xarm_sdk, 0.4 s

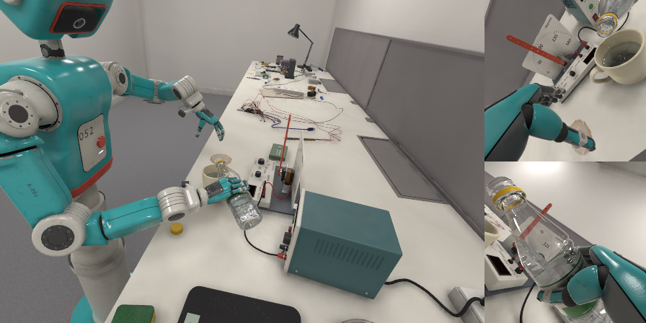R 438 12 105, 59 54 -60, 58 24 78, 53, tips 13 0 82, 13 63 83, 2 62 83, -8 63 81, -19 69 67. L 318 221 145, 0 0 -100, -100 0 0, 63, tips 10 8 81, 14 -69 82, 3 -70 83, -8 -70 80, -19 -69 68. Camera 483 -479 493, -6 85 -52, 99 12 8
right.set_servo_cartesian([437.9, 11.6, 105.0, 127.5, -9.9, 124.8])
right.set_gripper_position(708)
right.move_thumb(13.4, -0.1, 82.2)
right.move_index(13.2, 63.3, 82.5)
right.move_middle(1.8, 61.9, 83.0)
right.move_ring(-8.3, 63.1, 80.5)
right.move_little(-18.6, 68.8, 67.3)
left.set_servo_cartesian([317.7, 221.0, 145.4, 179.9, 0.0, -90.0])
left.set_gripper_position(850)
left.move_thumb(9.9, 7.6, 81.3)
left.move_index(13.9, -69.5, 82.1)
left.move_middle(2.7, -69.8, 82.7)
left.move_ring(-8.3, -70.2, 80.2)
left.move_little(-18.6, -68.7, 67.6)

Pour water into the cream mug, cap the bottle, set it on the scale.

right.set_servo_cartesian([432.6, 13.5, 109.3, 128.2, -25.8, 125.4])
right.set_gripper_position(510)
right.move_thumb(14.3, 45.5, 69.2)
right.move_index(13.4, 36.7, 80.7)
right.move_middle(2.4, 45.3, 79.8)
right.move_ring(-7.7, 58.2, 80.8)
right.move_little(-18.6, 68.6, 67.3)
left.set_servo_cartesian([320.0, 214.0, 144.8, 179.4, -2.6, -89.5])
